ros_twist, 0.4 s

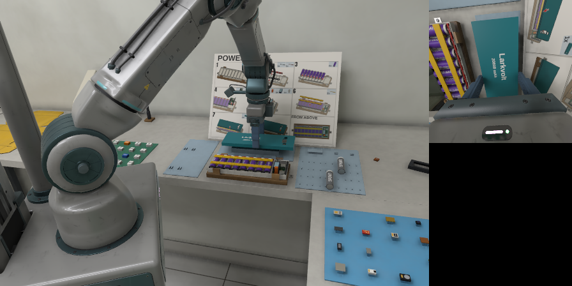R 487 334 49, 0 0 -100, 47 88 0, 76. Base. Camera 221 -528 501, 13 88 -46, 98 -19 -8

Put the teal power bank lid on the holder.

twist: {linear: {x: -0.106, y: -0.171, z: 0.015}, angular: {x: -0.06, y: 0.03, z: 0.00}}
gripper: {position: 0.067}
cmd_vel: {linear: {x: 0.000, y: 0.000}, angular: {z: 0.000}}
